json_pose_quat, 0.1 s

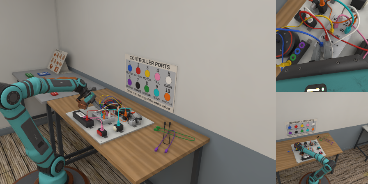R 456 -25 77, 39 -53 -75, -81 -59 -1, 12. Base. Camera -463 -1189 725, 72 61 -33, 66 -75 3
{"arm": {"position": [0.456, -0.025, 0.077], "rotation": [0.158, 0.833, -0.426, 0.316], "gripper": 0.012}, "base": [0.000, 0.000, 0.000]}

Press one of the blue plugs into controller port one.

{"arm": {"position": [0.456, -0.025, 0.072], "rotation": [0.156, 0.834, -0.427, 0.312], "gripper": 0.000}}
